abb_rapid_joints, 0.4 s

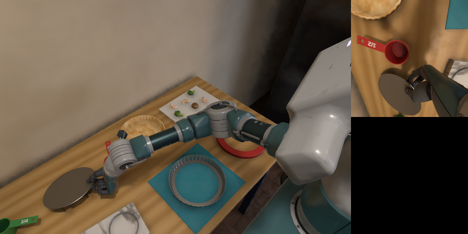R joints 63 15 -86 85 -128 57 25, 585 156 882, 60 71 -38, -25 -29 -92, 0, tips 16 44 122, 23 57 123, 2 52 122, -10 42 56, -22 42 51. Torso joints 742. Base. Camera 102 207 1603, 51 -47 -72, -68 -73 0
MoveAbsJ [62.9,15.0,-85.7,85.2,-128.3,56.7,24.9], vmax, fine, tool0;
g_MoveTo 0.0;
Set_thumb [15.9,43.9,122.2];
Set_index [23.0,57.4,123.5];
Set_middle [2.1,51.9,122.5];
Set_ring [-10.0,42.3,56.1];
Set_little [-21.8,41.7,50.8];
Set_torso [742.3];
Set_base [0.0,0.0,0.0];

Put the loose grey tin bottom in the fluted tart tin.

MoveAbsJ [65.0,21.3,-81.8,96.6,-129.2,55.8,26.6], vmax, fine, tool0;
Set_thumb [16.8,69.3,108.7];
Set_index [21.2,45.7,118.7];
Set_middle [5.0,39.1,114.4];
Set_ring [-10.0,43.2,55.8];
Set_little [-21.4,41.6,50.7];
